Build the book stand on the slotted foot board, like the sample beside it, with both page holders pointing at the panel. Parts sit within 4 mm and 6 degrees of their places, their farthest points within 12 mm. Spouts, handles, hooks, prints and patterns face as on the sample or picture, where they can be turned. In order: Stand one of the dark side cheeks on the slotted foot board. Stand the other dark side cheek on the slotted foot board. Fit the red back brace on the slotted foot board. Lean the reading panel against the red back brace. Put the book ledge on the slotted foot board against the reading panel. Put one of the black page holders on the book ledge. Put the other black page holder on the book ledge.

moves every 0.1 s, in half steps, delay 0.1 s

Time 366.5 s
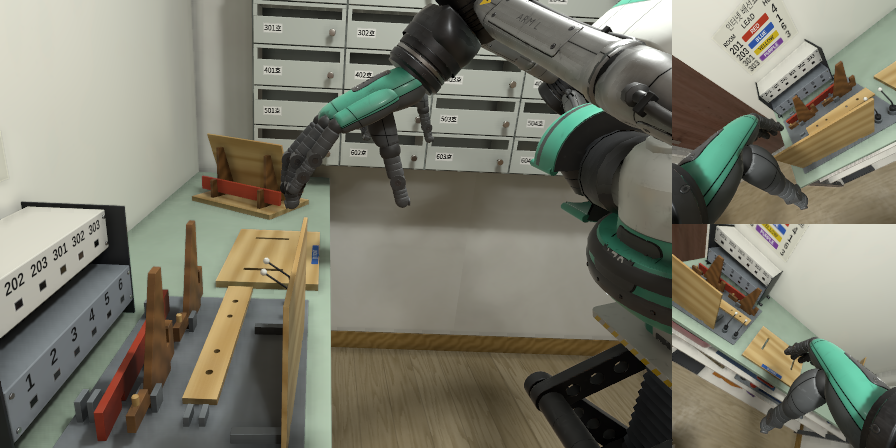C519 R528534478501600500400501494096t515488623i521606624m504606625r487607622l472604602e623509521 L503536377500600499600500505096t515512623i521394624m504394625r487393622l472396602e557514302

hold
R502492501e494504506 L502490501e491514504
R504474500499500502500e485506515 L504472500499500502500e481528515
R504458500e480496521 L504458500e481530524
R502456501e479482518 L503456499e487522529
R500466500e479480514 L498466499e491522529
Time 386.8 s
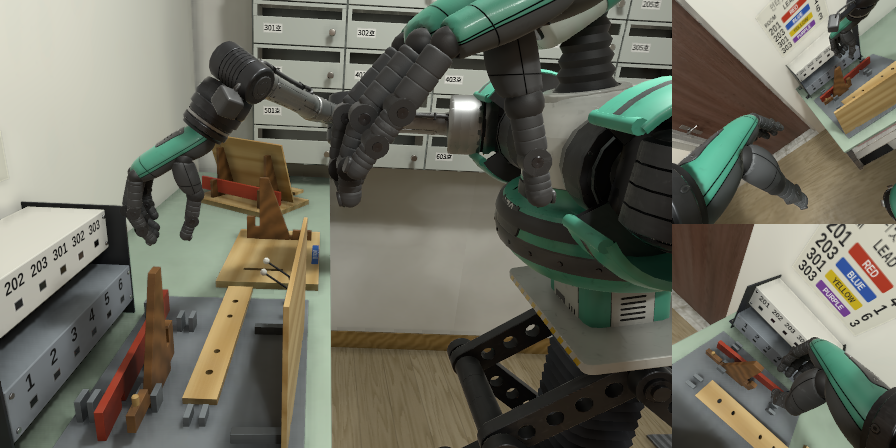C519 R447557393505600500402505480026t515526624i521568625m504567625r487568621l472569609e506527473 L517519324501600499600499500096t515512623i521394624m504394625r487393622l472396602e597520284

R493510449500506500500
R497506476
R499502493
hold
hold
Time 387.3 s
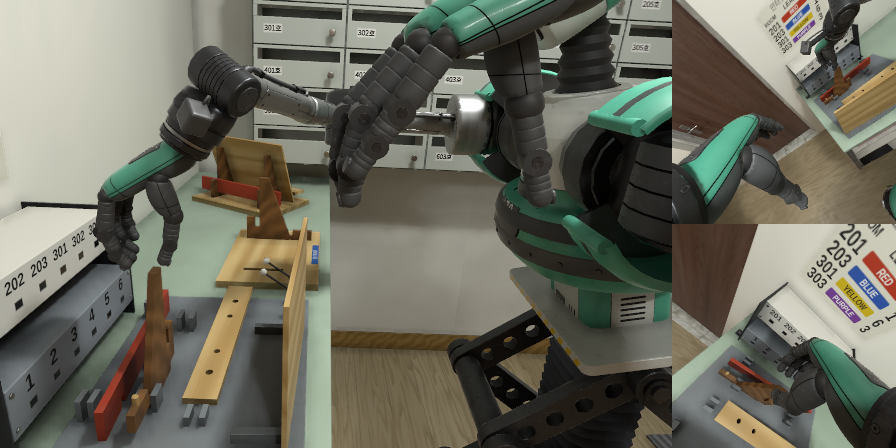C519 R446559380505600500401505486026t515526624i521568625m504567625r487568621l472569609e506525459 L517519324501600500600499500096t515512623i521394624m504394625r487393622l472396602e597520284

hold
hold
R501514503
R501532503497500501500
R499546502
R499554502
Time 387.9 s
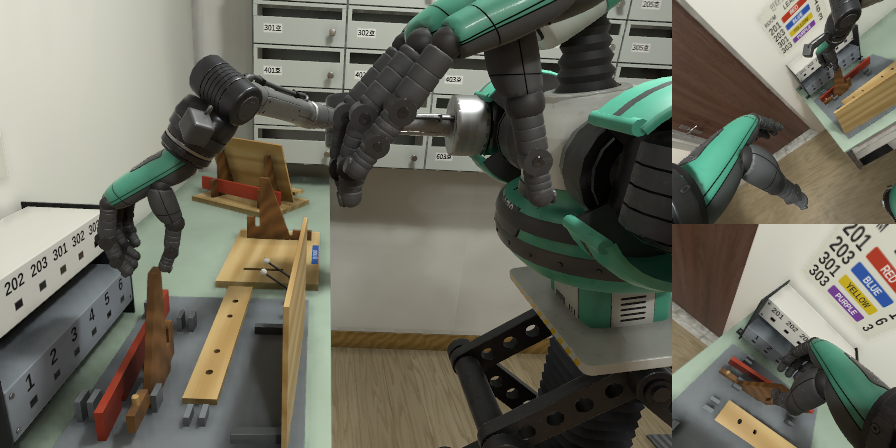C519 R446563381505600499401504486026t515526624i521568625m504567625r487568621l472569609e506528461 L517519324501600500600499500096t515512623i521394624m504394625r487393622l472396602e597520284

R500560500
R500560500
R500556500
R500552500
R502542501e502514501
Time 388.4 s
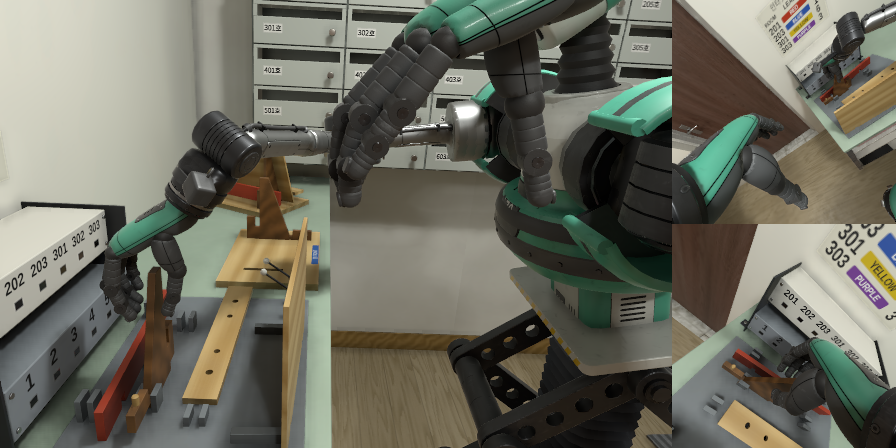C519 R446577381505600499401504486026t515526624i521568625m504567625r487568621l472569609e506535461 L517519324501600500600499500096t515512623i521394624m504394625r487393622l472396602e597520284

R500528500e501506503
R500514500
hold
hold
Rt500502500i500498500m500498500r500497500l500497500
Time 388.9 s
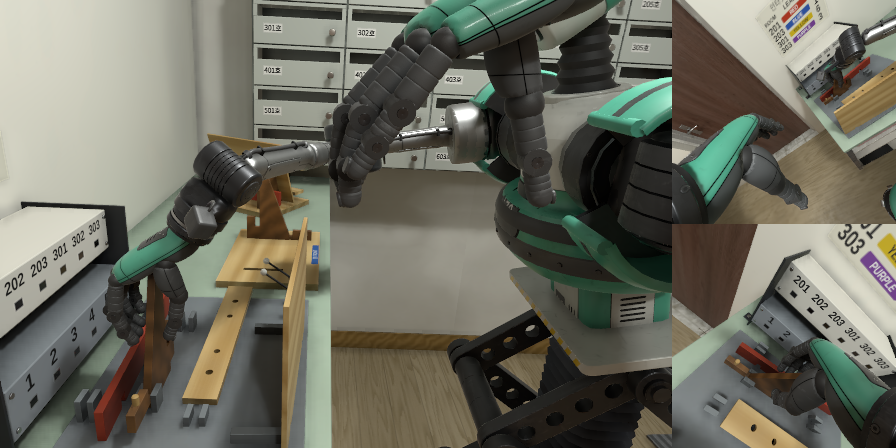C519 R446584381505600499401504486026t515526624i521568625m504567625r487568621l472569609e507537462 L517519324501600500600499500096t515512623i521394624m504394625r487393622l472396602e597520284

Rt500505500i500495500m500495500r500495500l500495500
Rr500495500l500495500
Rt500504500i500495500m500495500r500495500l500495500
Rt500503500i500495500m500495500r500495500l500494500
Rt500503500i500495500m500495500r500495500l500494500
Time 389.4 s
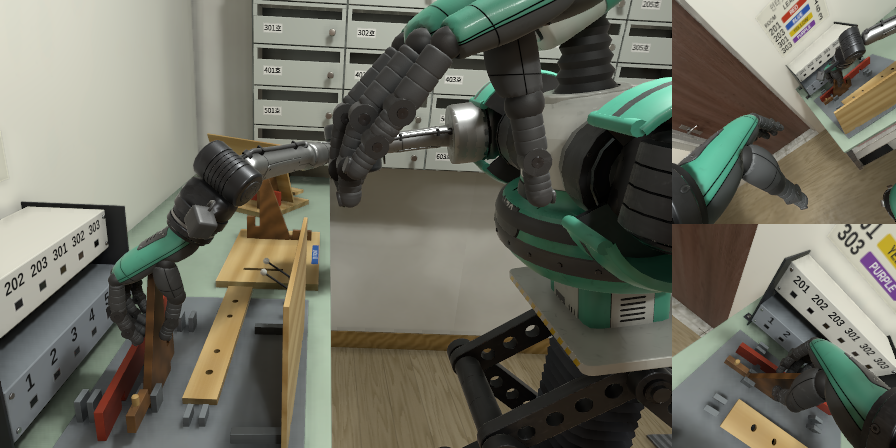C519 R446584381505600499401504486015t515531624i521562625m504561625r487561622l472563609e507537462 L517519324501600500600499500096t515512623i521394624m504394625r487393622l472396602e597520284

Rt500504500i500495500m500495500r500495500l500494500
Rt500504500i500495500m500495500r500495500l500494500
Rt500502500i499494500m500495500r500495500l500495500
Rt500503499i499498499m500500499r500495500
Rt501509497i499496498m500499499
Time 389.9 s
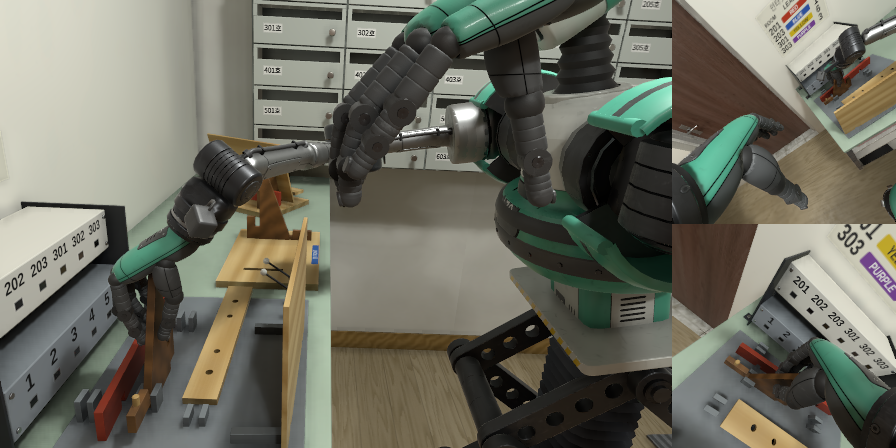C519 R446584381505600499401504486007t515533625i521555626m504554626r487553622l472554609e507537462 L517519324501600500600499500096t515512623i521394624m504394625r487393622l472396602e597520284

Rt501516495i500494497m500498499
Rt501517495i500492497m500497499r501497499
R502490501i500491497m501496498l500499500
R500478500i499491497
R500464500
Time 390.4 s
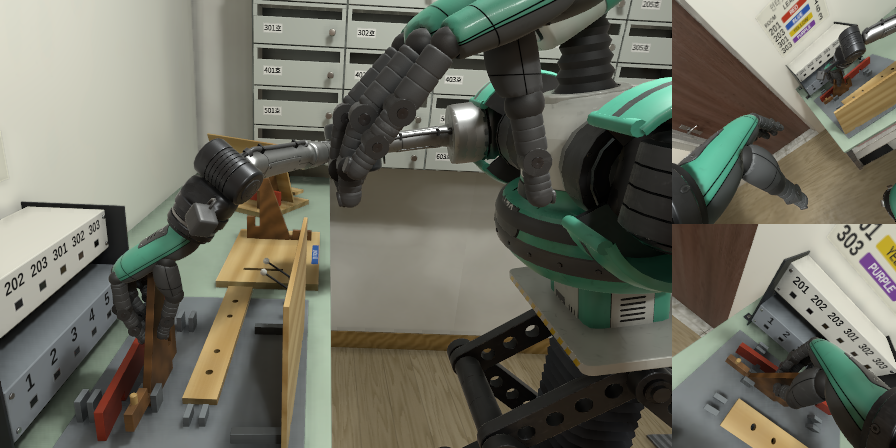C519 R446583381505600499401504486005t516535624i522556626m504555625r487552622l472552609e507537462 L517519324501600500600499500096t515512623i521394624m504394625r487393622l472396602e597520284

R500458500t501516494m500496498
R502458501
R500462500
R500478500
R500492500
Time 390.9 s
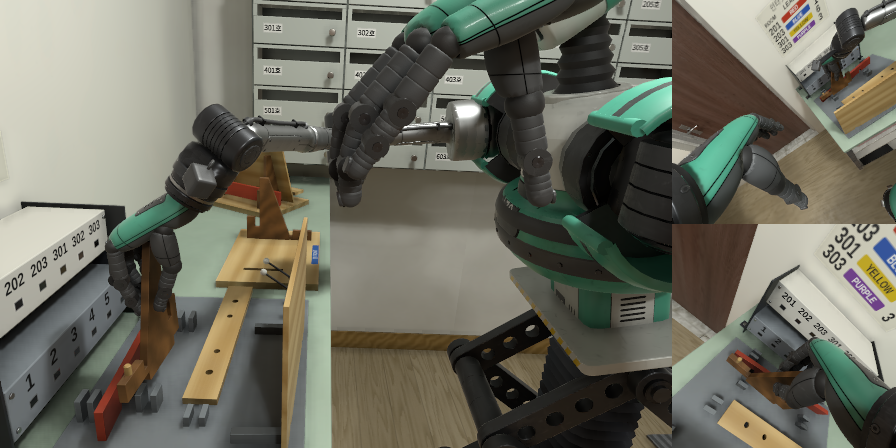C519 R446573381504600499401504486005t516536624i521556626m504555625r488552622l472552609e506533462 L517519324501600500600499500096t515512623i521394624m504394625r487393622l472396602e597520284

hold
hold
R504484514
R507468529500498500500
R511458551500488500500
R515460569500476500500t500515495e505488584
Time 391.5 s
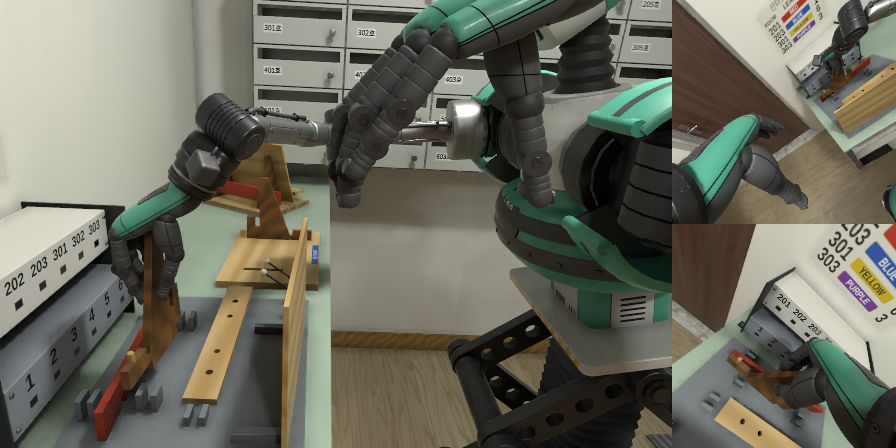C519 R446570384504600499401504486005t516536624i521556626m504555625r488552622l472552609e506532465 L517519324501600500600499500096t515512623i521394624m504394625r487393622l472396602e597520284

R517466575499468502500
R515470569499464502500
R515478565500462500500
R513480564500462500500
R514482562500462500500
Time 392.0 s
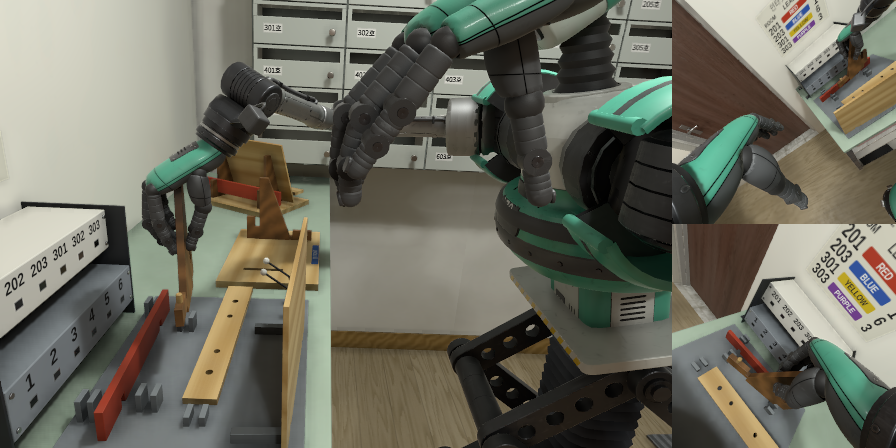C519 R451561403503600499411502455005t516536624i521556626m504554625r488552622l472552609e510531490 L517519324501600500600499500096t515512623i521394624m504394625r487393622l472396602e597520284

R512482561500462500500
R514486562500462500500
R513488564498462499500
R513488564498462499500e527500546
R514490562500462500500t499515495
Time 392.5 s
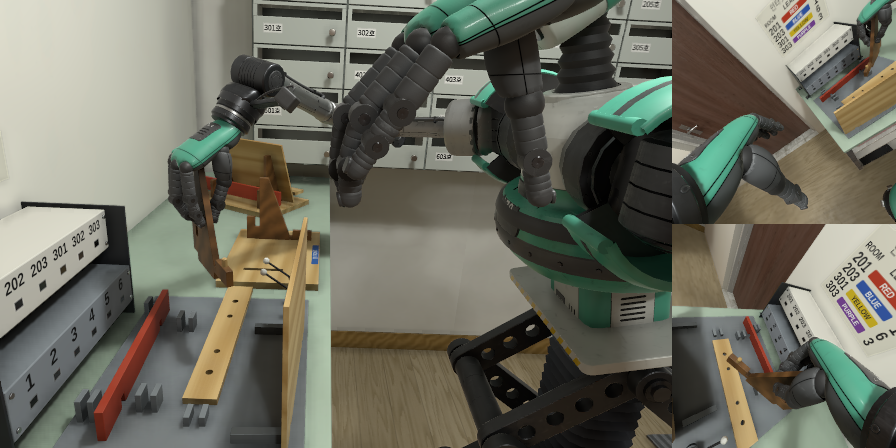C519 R454557418502600499429501429005t516536624i521556626m504554625r488552622l472552609e516533502 L517519324501600500600499500096t515512623i521394624m504394625r487393622l472396602e597520284

R512490561500462500500
R512494561500464500500
R514496562500464500500
R514498562500462500500
R514500562498462499500
